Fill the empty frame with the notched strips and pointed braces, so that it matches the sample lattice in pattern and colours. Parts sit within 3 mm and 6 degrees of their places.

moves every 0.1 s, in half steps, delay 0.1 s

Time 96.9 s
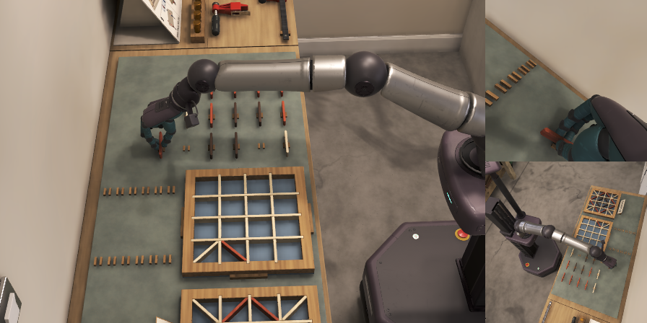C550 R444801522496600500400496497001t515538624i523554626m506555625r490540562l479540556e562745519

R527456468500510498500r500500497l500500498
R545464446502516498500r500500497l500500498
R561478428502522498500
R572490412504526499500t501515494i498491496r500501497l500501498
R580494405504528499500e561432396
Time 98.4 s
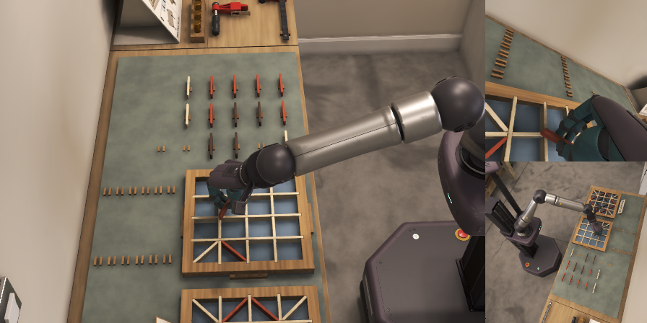C550 R489795465502600508415497553001t514538624i524554625m505555625r490542556l478542551e597720467

R578502405504528499500
R572506412504526499500
R559510430502522498500
R545514448502516498500
R526512472500510498500
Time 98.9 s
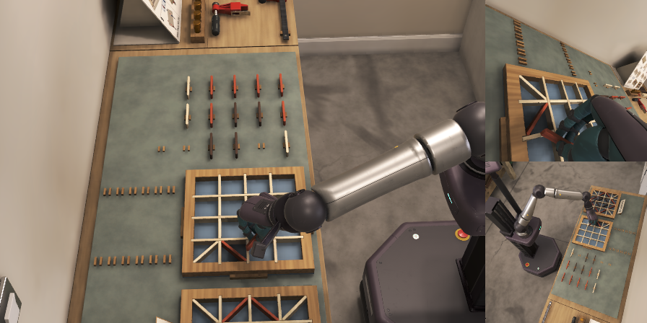C550 R503796447504599510426496568001t514538624i524554625m505555625r490542556l478542551e604724456

hold
hold
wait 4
R501498504
hold
hold
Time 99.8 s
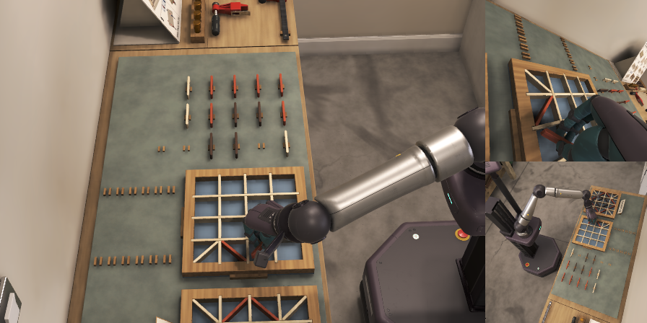C550 R504797445504599510428496569001t514538624i524554625m505555625r490542556l478542551e604725455

R502500502500504502500
R500504500499508504500
R498508500499510504500
R498510500
R498510500499504504500
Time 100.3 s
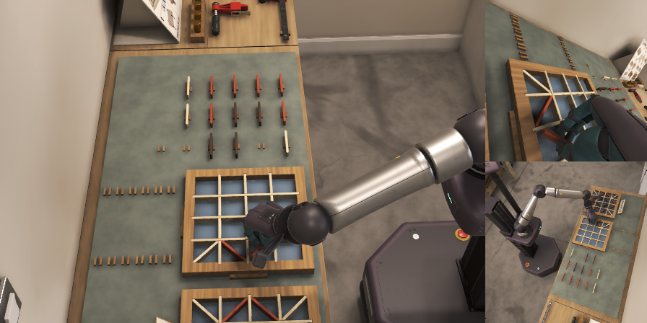C550 R504798445503599510431495572001t514538624i524554625m505555625r490542556l478542551e603726454

R498506498495500505500
R499502496492500509500
R502500498490500510500
R504500499490500510500
R506500501493500507500
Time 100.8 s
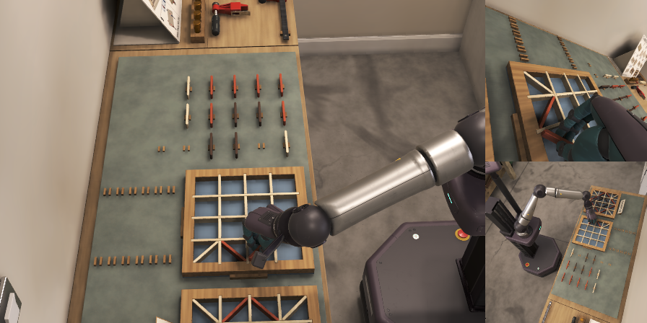C550 R503800444498600505432495573001t514538624i524553625m505555625r490542556l478542551e605725454

R504502501495500505500
R503506505
R503508505
R503510505
R503512505
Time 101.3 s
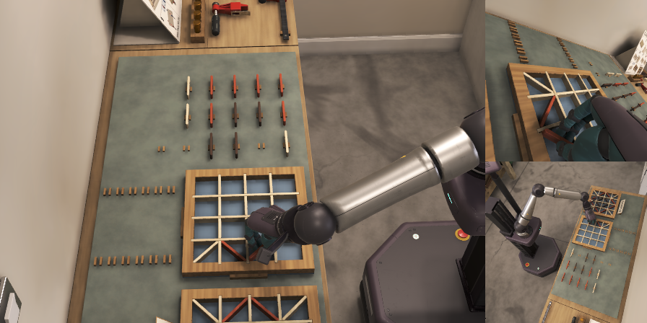C550 R503801444495600502432495573001t514538623i524554625m505555625r490542556l478542551e607724454

R503512505
R504510503
hold
hold
hold
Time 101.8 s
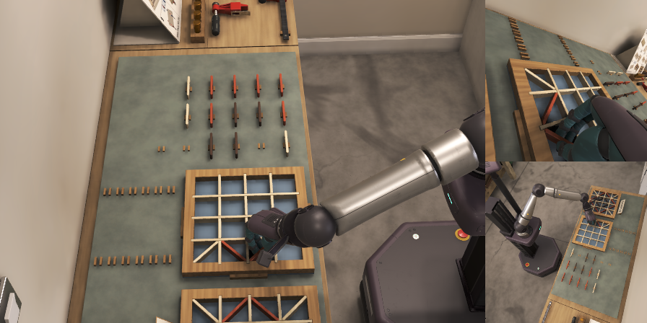C550 R504803444495600503432495573001t514538624i524554625m505555625r490542556l478542551e607725454

R502498502t501508497i499495498m500495498
R502496502t500501500i500499500m500499500
Rt500498500i500502500m500502500
Rt500497500i500504500m500504500
R502492502
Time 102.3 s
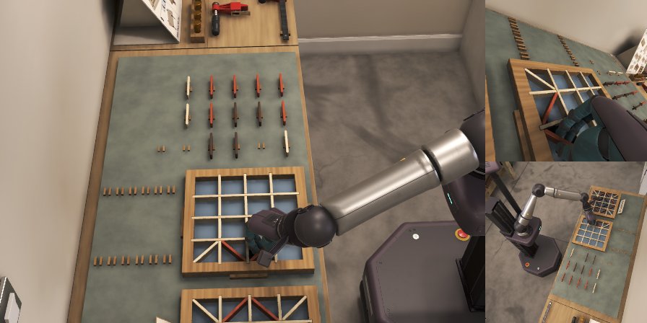C550 R504803444495600503432495573005t514536624i524555625m505556625r490542556l478542551e607725454

R502486502
R502474502i500502500m500502500
R501466504i500503500r500498503l500500503
R506462522500494500500t501499500m501501500r500498506l500499504
R510464545500488500500r500499505l501497506
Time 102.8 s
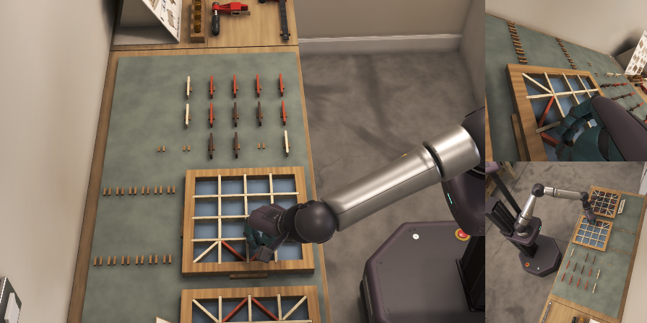C550 R504798445495600503431495572010t514534624i524560625m506560625r490541559l478542553e607722455

R519470581500476500500m501501500r500500503l500498503
R526480607500468498500r500500502
R530488626500462498500r500500502l500500502
R532496630500460498500t500499501r500500502
R531498632500460500500r500500502
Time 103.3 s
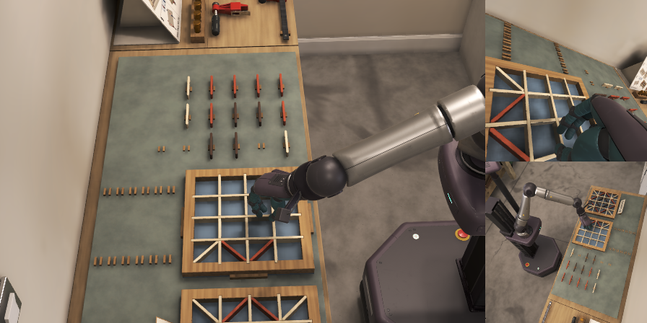C550 R509794468496600502416496554012t515533624i524560625m507560625r490541563l478540558e615708471

R531498632500460500500r500500502l501500501
R529498632500460500500r500500502
R529498632500462498500
R530498628500462498500l500499501
R529498624500462498500
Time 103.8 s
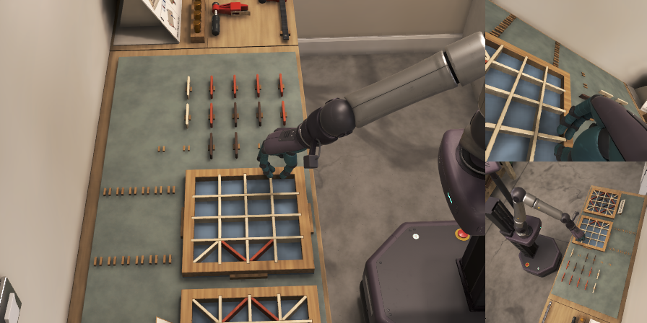C550 R515794496497600500404497527013t515533625i524560625m507560625r490540566l479539559e620698494

R526498617500464500500e515484578
R525500611502468500500e510490561
R523500602502470500500e507494550
R518504585502474500500e501498545
R514504564500480500500e497500534
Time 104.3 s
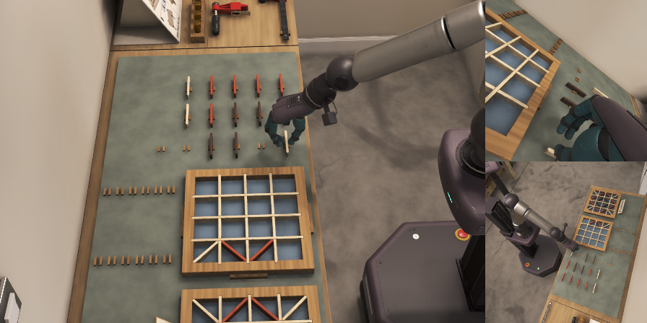C550 R520795519497600500400497503013t515533625i524560625m507560625r490540566l478539560e622696509

R509504536
R505502515500494500500
hold
hold
hold
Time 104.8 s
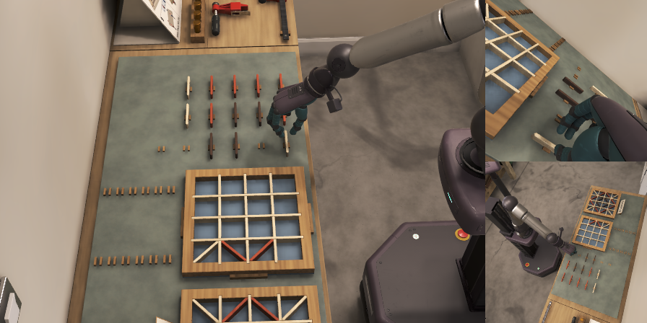C550 R521795524497600500400497497013t515533625i524560625m507560625r490540566l478539560e622696512

hold
hold
R502500500
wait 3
R504512501
R504526499
R504538501
R502540500
R502532502
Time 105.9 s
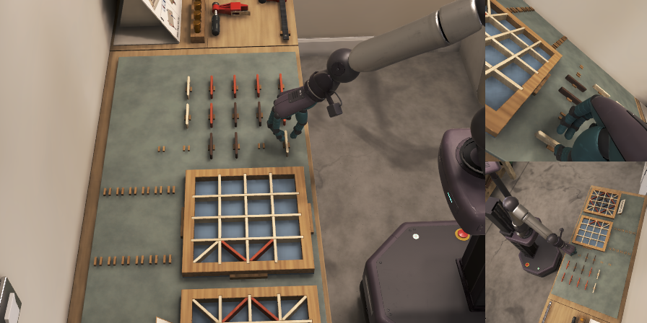C550 R521800524497600500400497497013t515533625i524560625m507560625r490540566l478539560e619696513

R502524500t500506500i500495500m500496501
R502514500
R502508500t500506500i500495500m500495500
Rt500506500i500495500m500494500
Rt500501500i500499500m500494500
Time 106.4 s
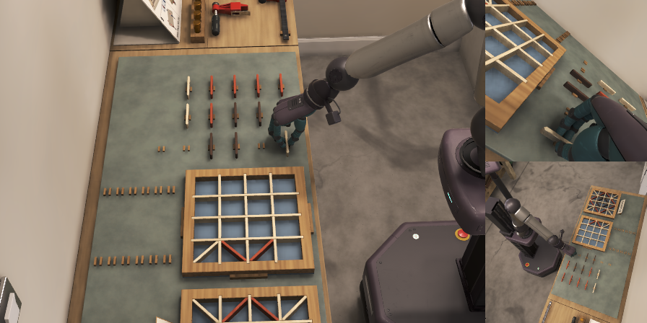C550 R521805524497600500400497497004t515537625i524556626m507556626r490540566l478539560e617697514

Rt501506498i499498499m499498499
Rt501513495i498495498m499496497r500500498l501501498
R502494500t502520492i498492496m499494495r500500497
R502484500m499492496l501501497
R502472500i498490496r500500497
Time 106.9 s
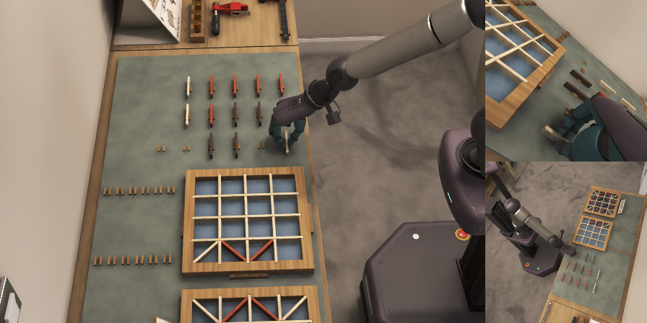C550 R521804524497600500400497497001t515540624i524555625m506556625r490540564l479540558e617697514

R502464498m500491496r500500497l500500498
R501458482502496500500l500500498
R500458459502488502500r500500497l500500498
R500466427504480503500
R500478404504472503500r500501497l500501498
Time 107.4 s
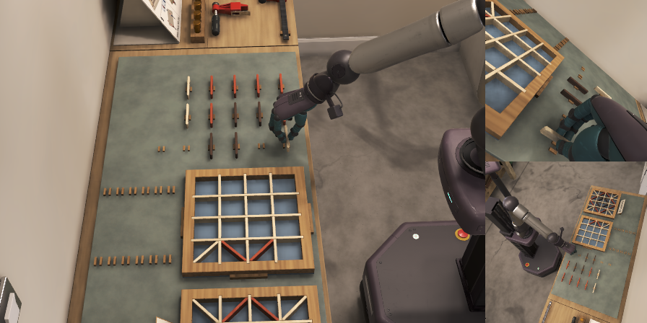C550 R521797519496600501400496493001t515539624i524555625m507555625r490540560l479540554e622696511

R499490382504466501500
R499496371504464501500
R498500365504462503500r500501498l500501498
R500500365504462503500
R500498365504462503500
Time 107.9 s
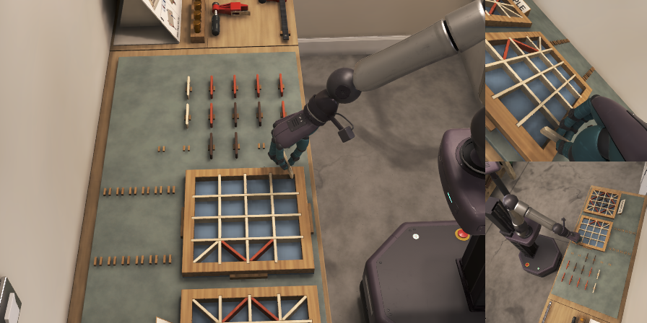C550 R520795493495600503405496468001t515539624i524555625m507555625r490542557l478541552e621696508

R500498365504462503500i498491497r499501499
R500498365504462503500
R498498365504462503500
R498502373504462503500
R499506382504466503500
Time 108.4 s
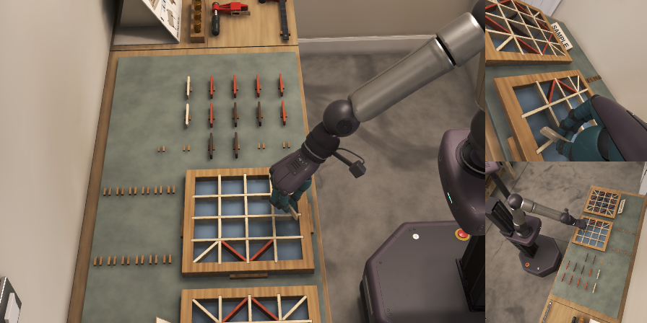C550 R519795462492600505419496441001t515539624i523555626m507555625r490543556l478542551e614698503

R500510406502472502500
R502512429500480502500
R501510462500488502500
hold
hold
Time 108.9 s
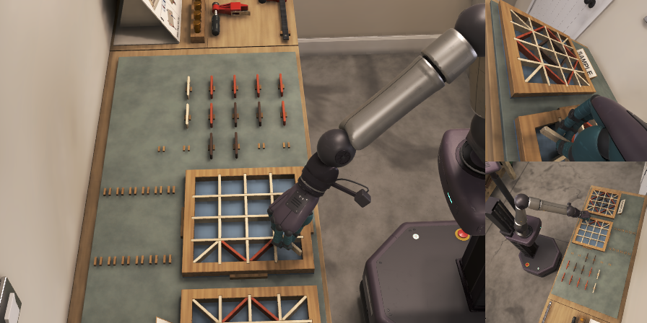C550 R519797445490599505431496428001t515539624i523555626m507555625r490543556l478542551e608701499

R502498500
hold
hold
R501502504498500502500
R503506507496500501500
R503510505
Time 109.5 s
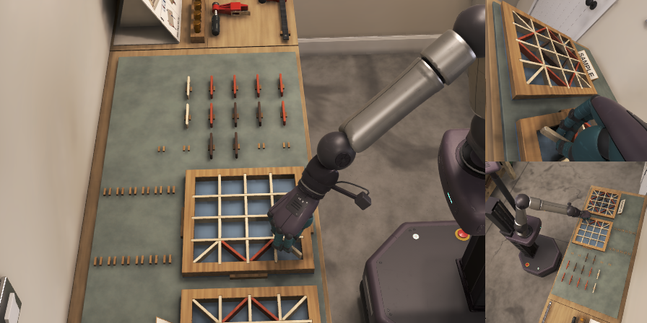C550 R519798445489599504431495428001t515539624i523555626m507555625r490543556l478542551e608701500

R504510503
R505508497496500497500
R507504497493500493500e494504501
R506502501490500490500
R506500503490500490500
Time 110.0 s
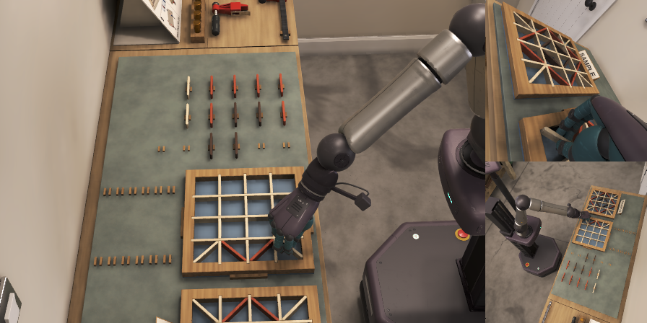C550 R519800444492600500431494428001t515539624i523555626m507555625r490543556l478542551e606702501

R503500505491500492500
R503502505495500495500
R502504502
R500508502498500498500
R500510502
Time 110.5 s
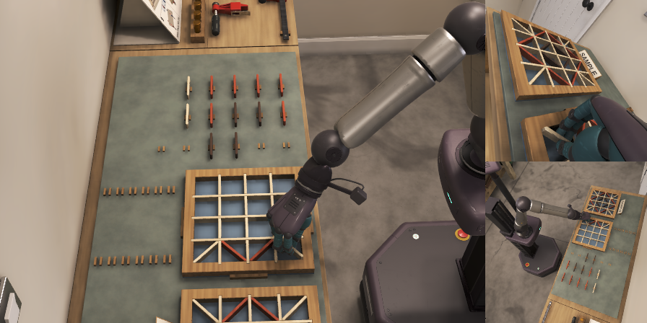C550 R520801445496600496430494429001t514539624i523555626m507555625r490543556l478542551e604702503

R499512504
R501512504
R502512502
Rt502517494m498490495r500501500
hold
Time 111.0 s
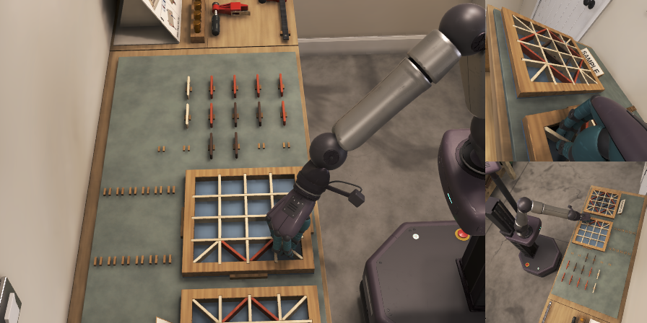C550 R519803445497600496430495429001t515539624i523555626m507555625r490543556l478542551e602703503

hold
Rt502513496i499493498m500493497
R502498502t501505499i500498499m500498499
Rt500499500i500501500m500501500
R502496502t500497500i500504500m500503500
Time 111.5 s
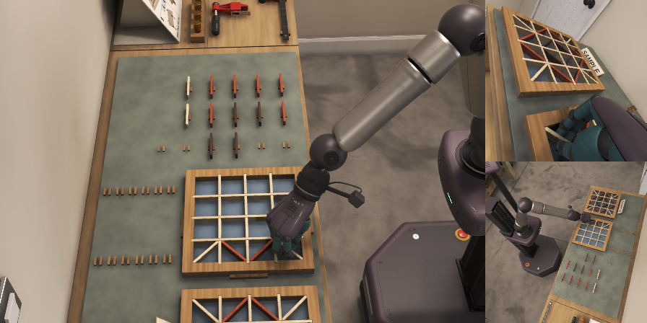C550 R519803445497600495430495429002t514538625i524555626m506556626r490543556l478542551e602703503

R502492502t500495500i500505500m500505500
R502486502t501495500i500505500m500505500r500498503l501498502
R502474502i500503500m500503500r500499503l501497503
R499466506t500499500r500498506l500498506
R494462519500504500500r500499504l500500504
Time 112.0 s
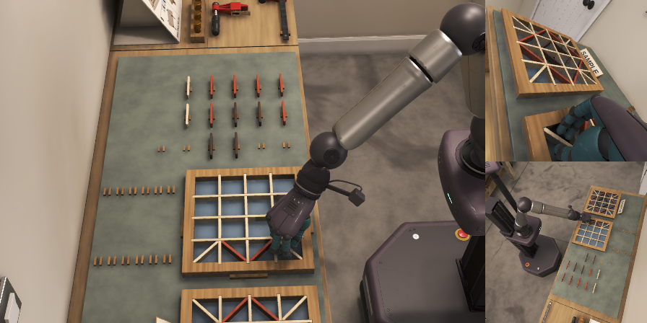C550 R519801445497600495430495429014t515532625i524561626m506561626r490542559l479539553e604702503

R484464540500508500500r500500502l500500503
R473472566500514500500r500500502l501500502
R462480590500518500500r500500502
R454488609500524500500l500500502
R450494619500526500500r500500502l500500502
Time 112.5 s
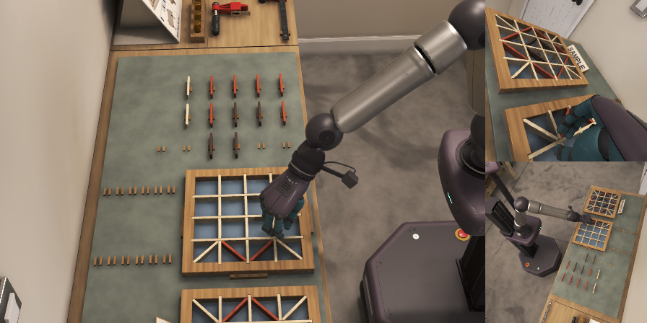C550 R514795457497600496424495435013t515533625i524561626m506561626r490541563l479539558e607701506

R450498623500526500500r500500502
R449500625502526500500
R450498623502526500500r500499501
R450498623500526500500
R447498624500526500500
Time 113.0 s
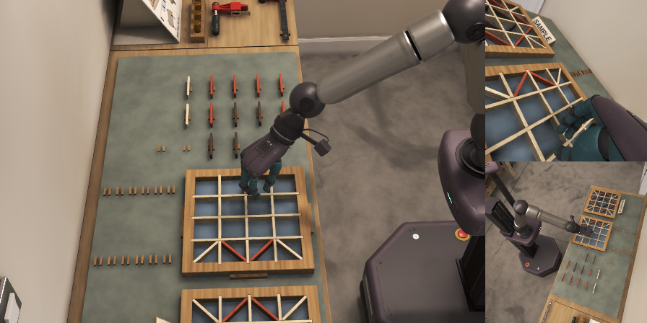C550 R502794484496600497413495452013t515533625i524561626m506561626r490540566l478539560e604702512

R447500624500526500500
R447500624502526498500
R448498622502526500500
R448498622502526500500
R450498623500526500500
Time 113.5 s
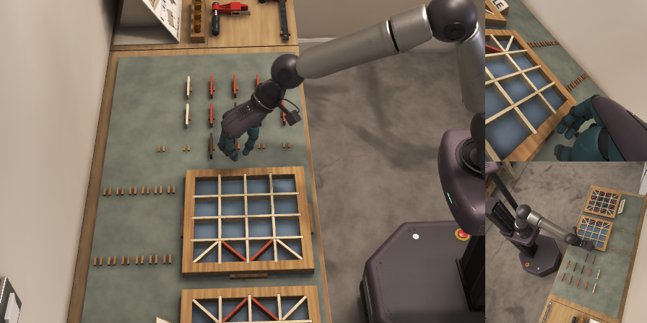C550 R490794511496600498405496470013t515533625i524561626m506561626r490540566l478539560e596706517

R450498623500526500500e454530516
R450498623500528500500e452534517
R451500615502526500500
R455502605502524500500
R464506589502518500500
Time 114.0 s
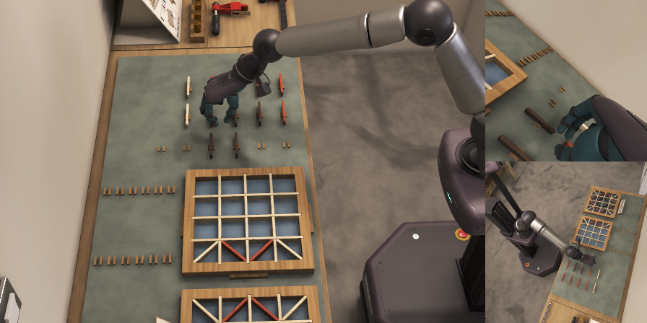C550 R479794538497600499401497490013t515533625i524561626m506561626r490540566l478539560e586714521

R473506566500514500500
R486506538
R495502517
hold
hold
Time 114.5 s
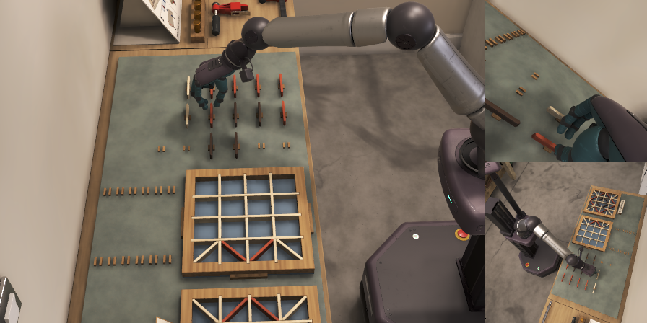C550 R474796549497600500400497498013t515533625i524561626m506561626r490540566l478539560e582718524

R502498498
hold
hold
R502496498
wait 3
R502512498
R502526498
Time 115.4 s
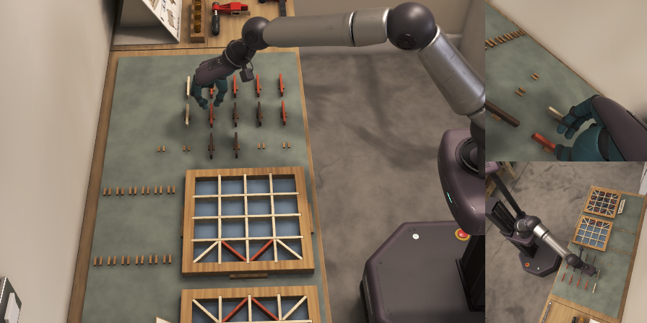C550 R474795549497600500400497498013t515533625i524561626m506561626r490540566l478539560e582717524

R502538498
R500536500
R502532500
R502524500t500507500i500494500m500495500
R502514500
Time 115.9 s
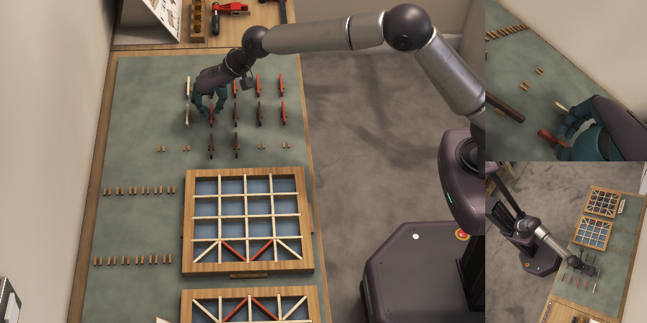C550 R474803549497600500400497498013t515533625i524561626m506561626r490540566l478539560e581719525

R502506500t500507500i500494500m500494500
Rt501506499i500493499m500494499
Rt501506498i500497499m500498499
Rt501512496i499495498m500496498r500500498l501500498
Rt502519493i498493497m499494496r500500497l501500497
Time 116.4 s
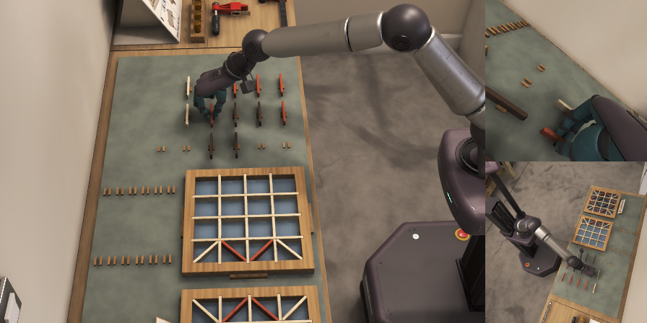C550 R474804549497600500400497498003t515538625i524555626m506556626r490540566l478539560e580720525

R502492500t502520492i497491496m499492495
R502484500i498490496r500500497l501500497
R500470500502500502500i498490496m500491496r500500497
R501462496l501500498
R502458480502496500500r500500497l500500498
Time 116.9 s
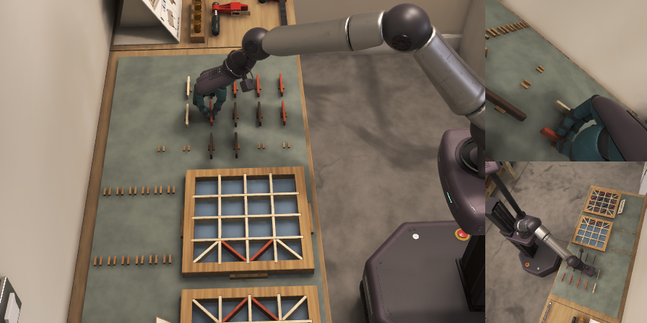C550 R474802549496600500400496498001t514540624i524555626m507556625r490540561l479539556e581718525

R504460458502490500500
R502468427502482500500r500501497l500500498
R503478403502476500500
R503490382504470501500
R501496372504468503500r500501499l500501499
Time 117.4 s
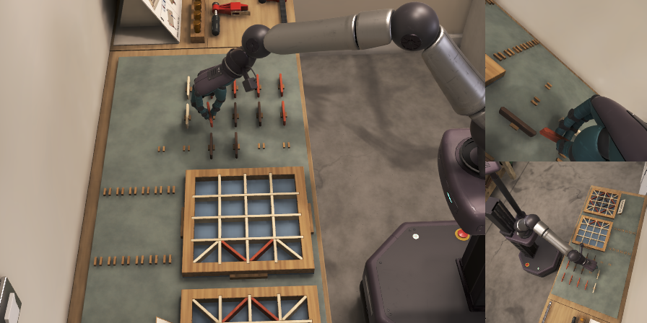C550 R474795535496600501401496486001t514540624i524555626m507556625r490540558l479539553e584715520

R501498368504468503500
R502500366504468503500e499498463
R502498366504466503500t503518493r499501499l500501499e496502460
R502498366504466503500
R501498368504466503500
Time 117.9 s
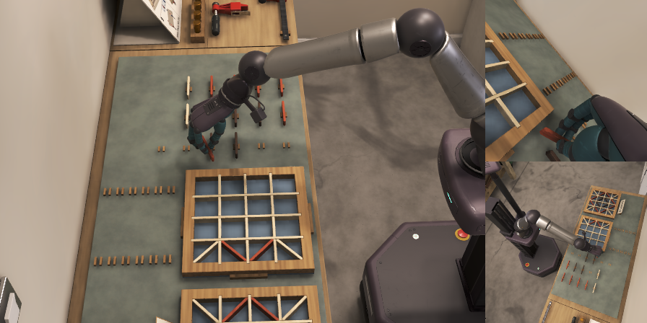C550 R474795506493600503408495462001t515540625i524555626m507556625r490542557l478541552e584714512

R501500368504466503500r500502499l500501499
R504500366504466503500
R503500368504466501500
R502500374502468502500
R502506384502472502500
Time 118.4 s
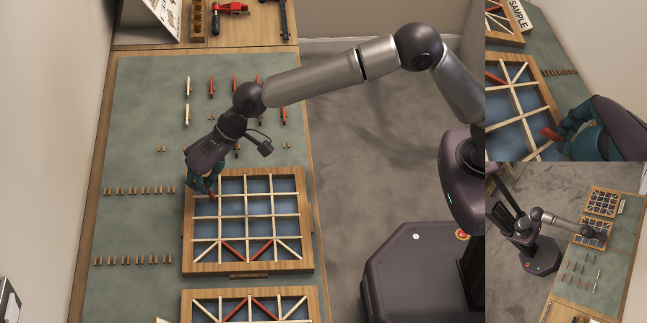C550 R473795476491599504421496439001t515540625i524555626m507556625r490543556l478542551e581718504

R502510407502478502500
R502514429502482500500
R501510462
hold
hold
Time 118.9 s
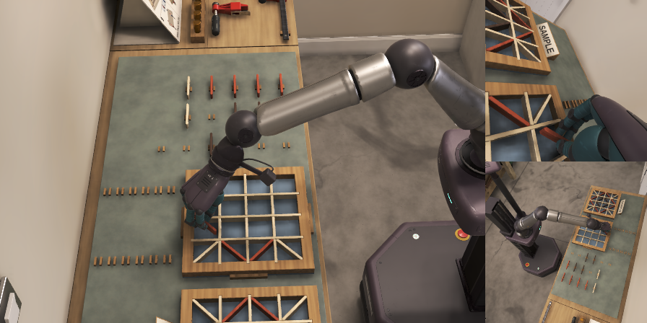C550 R473797459490599505431496428001t515540625i524555626m507556625r490543556l478542551e578722500

hold
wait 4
R501498504t504519493
hold
hold
hold
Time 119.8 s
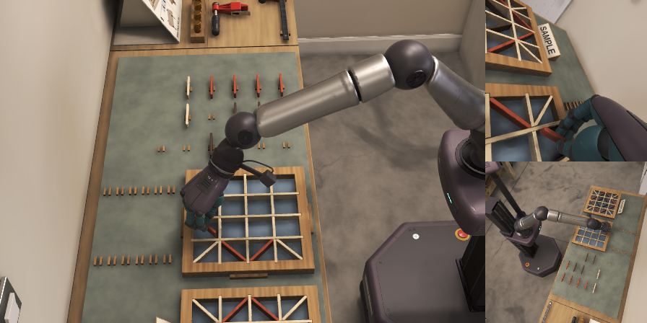C550 R473797459490599504431496428001t515540625i524555626m507556625r490543556l478542551e578722500

hold
R503504505500504502500
R503508505498506502500
R504510503498506502500
R504510501
R504508499496502497500
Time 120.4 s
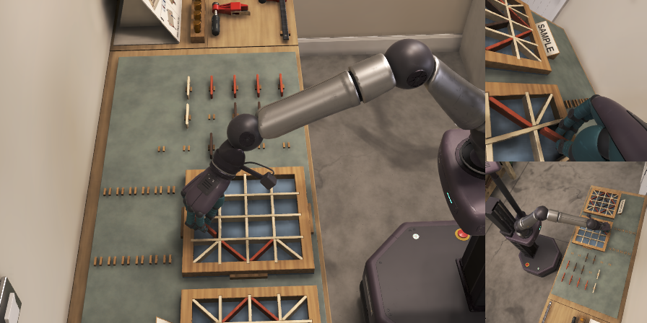C550 R473799459489599504428495430001t515540625i524555626m507556625r490543556l478542551e578721500

R506504499493500495500
R506500501489500492500
R505500505490500490500
R503500505492500490500
R501502504
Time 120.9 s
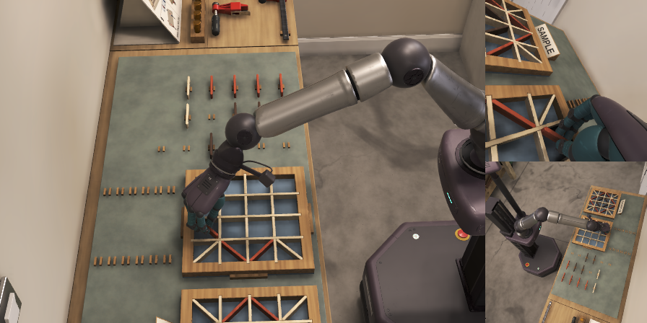C550 R474800459495600498428495431001t515540625i524555626m507556625r490543556l478542551e576723502

R499504504496500497500
R500508502
R497510504
R499510504
R499510504
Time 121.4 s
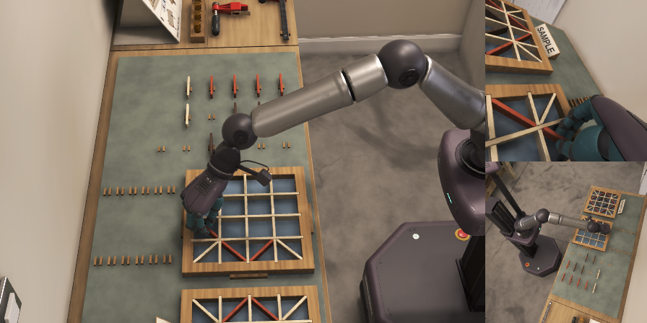C550 R474802459496600496428495431001t516540625i524555626m507556625r490543556l478542551e575724503

R501512504
hold
hold
R502502502
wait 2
R502500502t501510497i499495498m499495498
Rt500501500i500499500m500499500
Rt500498500i500502500m500502500
Rt500496500i500504500m500504500
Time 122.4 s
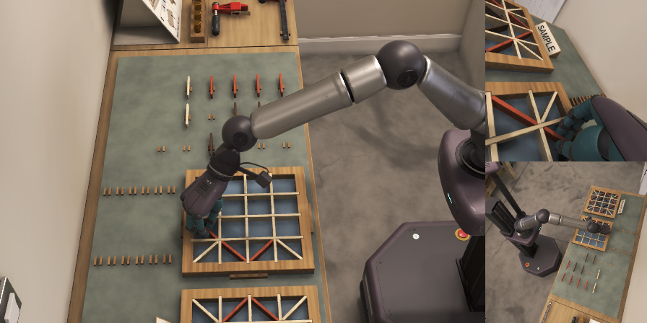C550 R474803459496600496428495431004t515538625i525556626m507557626r490543556l478542551e575725503

R502494502t500494499i500506499m500507499r500499502l500499501
R502486502t500494499i499504500r500496504l501497503
R502474502t500497500m499507501r500499505l500499504
R503466505t500499500m499500501r500499503l501499503
R506460520500506500500r500500506l501500506
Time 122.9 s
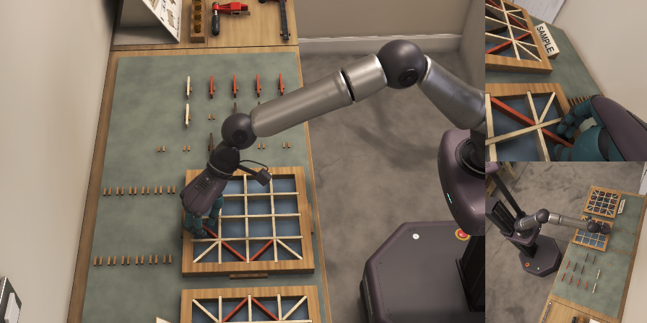C550 R474800459496600496428495431016t515532625i524561626m506564625r490541560l478540554e575724503

R512462541500514500500t500501500m500497500r500499505
R519470571500524500500
R526480595500530500500r500500502
R531488614500536498500
R533494625500540498500e548458514
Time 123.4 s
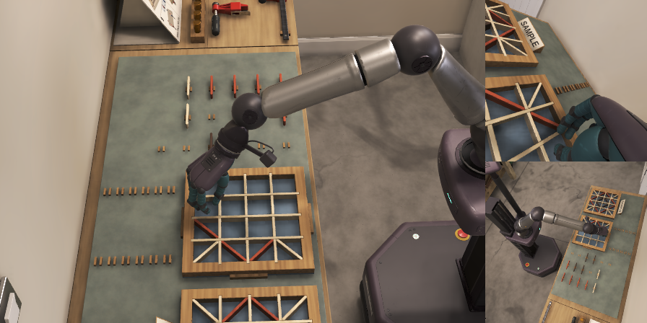C550 R478795475496600497417495445013t515533625i524561626m506561625r490540566l479540559e584715507

R534496629500544498500
R534498631502544500500
R534498631502544500500
R534498631502542498500
R533500625500540498500
